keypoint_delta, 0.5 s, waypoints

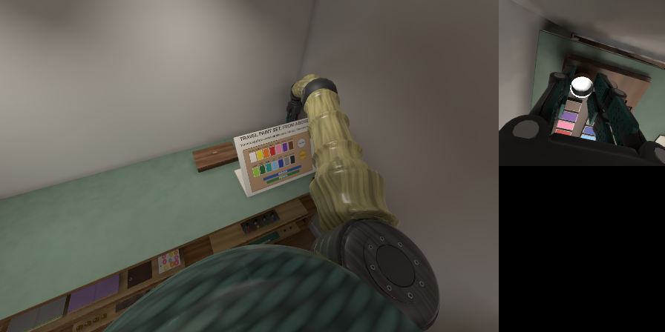R 290 676 1021, 0 100 -1, 40 -1 -92, 29. Base. Head -33 48. Camera 726, 0 74 67, 100 0 0

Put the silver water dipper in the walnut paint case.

R501501500503501492496501509
